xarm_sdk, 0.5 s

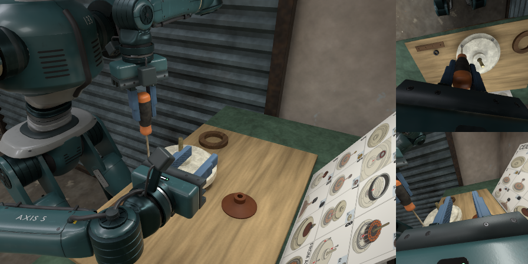R 541 -91 1022, -1 100 0, 100 1 0, 44. L 357 -22 1038, 1 0 -100, 39 92 1, 29. Base. Camera 759 -464 1318, -44 75 -49, 86 51 0
right.set_servo_cartesian([541.4, -90.5, 1021.9, 144.2, -89.8, 126.2])
right.set_gripper_position(340)
left.set_servo_cartesian([357.2, -22.2, 1037.9, 179.6, 0.7, 157.1])
left.set_gripper_position(223)
base.move(0.0, 0.0, 0.0)

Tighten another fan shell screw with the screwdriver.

right.set_servo_cartesian([541.4, -90.7, 1021.9, 142.3, -89.8, 128.1])
left.set_servo_cartesian([356.0, -20.2, 1038.5, 180.3, 0.4, 224.2])
left.set_gripper_position(0)
